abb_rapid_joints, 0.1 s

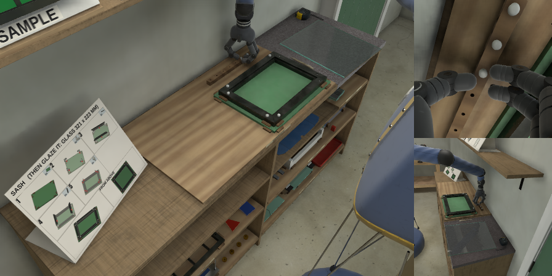R joints 92 48 -119 72 -64 9 -74, 859 -540 36, 0 0 -100, -98 -18 0, 16, tips 0 -20 159, 15 18 160, -15 18 160. Torso joints 824. Base. Camera 163 823 1124, 37 -58 -73, -84 -54 0
MoveAbsJ [92.3,47.7,-119.4,72.0,-63.7,9.2,-74.0], vmax, fine, tool0;
g_MoveTo 15.8;
Set_thumb [0.0,-20.3,158.7];
Set_index [15.2,17.9,160.0];
Set_middle [-15.2,18.2,159.7];
Set_torso [823.8];
Set_base [0.0,0.0,0.0];

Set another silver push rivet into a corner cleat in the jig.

g_MoveTo 8.5;
Set_thumb [0.0,-16.3,158.7];
Set_index [15.2,12.9,160.0];
Set_middle [-15.2,13.2,159.7];
